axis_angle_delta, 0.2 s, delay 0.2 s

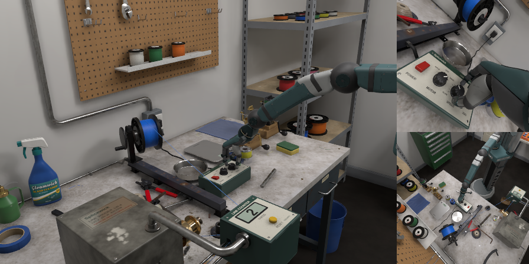R 651 453 879, -10 4 -99, 87 49 -7, 21, tips 15 21 124, 16 72 125, 6 43 74. Base. Camera -545 971 1546, 88 -28 -37, -31 -95 -3

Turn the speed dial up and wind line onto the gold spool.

position: -0.2 0.2 0.0; rotation: -0.40 -0.38 0.83 35.7; gripper: 2.1; thumb: 0.0 0.0 0.0; index: 0.0 0.0 0.0; middle: 0.0 0.0 -0.1
base: 0.0 0.0 0.0
